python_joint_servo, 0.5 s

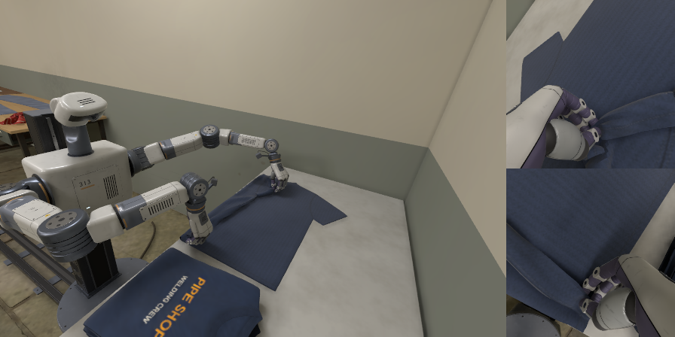R joints 96 1 -84 72 -88 97 -110, 504 97 31, -57 0 -82, 82 2 -57, 0, tips 19 44 122, 25 59 126, 4 57 125, -12 52 122, -28 54 109. L joints -61 121 47 47 130 -66 -41, 599 590 30, -16 6 -98, -93 33 17, 0, tips 19 -48 121, 22 -63 126, 5 -55 125, -13 -53 122, -28 -54 109. Torso joints 466. Base. Camera 972 -380 615, -42 80 -42, 86 50 8
right.servo_j([1.678, 0.022, -1.461, 1.258, -1.541, 1.688, -1.918])
right.gripper.move(0.000)
right.move_thumb(0.019, 0.044, 0.122)
right.move_index(0.025, 0.059, 0.126)
right.move_middle(0.004, 0.057, 0.125)
right.move_ring(-0.012, 0.052, 0.122)
right.move_little(-0.028, 0.054, 0.109)
left.servo_j([-1.060, 2.110, 0.817, 0.822, 2.266, -1.160, -0.724])
left.gripper.move(0.000)
left.move_thumb(0.019, -0.048, 0.121)
left.move_index(0.022, -0.063, 0.126)
left.move_middle(0.005, -0.055, 0.125)
left.move_ring(-0.013, -0.053, 0.122)
left.move_little(-0.028, -0.054, 0.109)
torso.move(0.466)
base.move(0.000, 0.000, 0.000)

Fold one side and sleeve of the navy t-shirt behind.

right.servo_j([1.677, 0.013, -1.463, 1.234, -1.539, 1.692, -1.934])
right.move_thumb(0.021, 0.078, 0.102)
right.move_index(0.019, 0.036, 0.115)
right.move_middle(0.004, 0.045, 0.119)
left.servo_j([-1.081, 2.120, 0.827, 0.796, 2.282, -1.167, -0.750])
left.move_thumb(0.021, -0.078, 0.101)
left.move_index(0.020, -0.036, 0.115)
left.move_middle(0.005, -0.045, 0.120)
